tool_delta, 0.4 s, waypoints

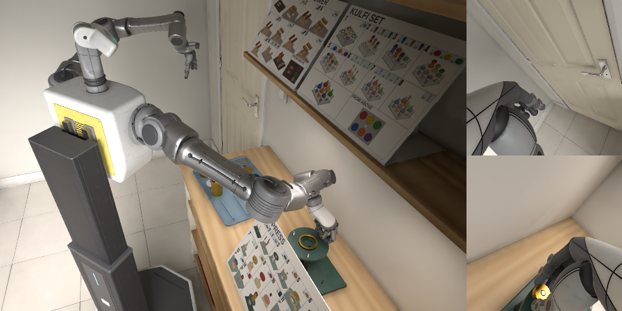R 350 967 807, 1 100 1, 62 0 -79, 17, tips 16 33 134, 26 66 135, 6 67 135, -11 47 60. L -204 596 1515, 0 100 0, -16 0 -99, 104, tips 9 10 133, 25 -112 135, 6 -113 135, -11 -113 131. Base. Camera 1083, 0 59 81, 100 -1 0

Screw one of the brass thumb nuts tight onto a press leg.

R497500500499499582485t502521493i498490497m500490496r500499500 L499501499500500500500 B500500501
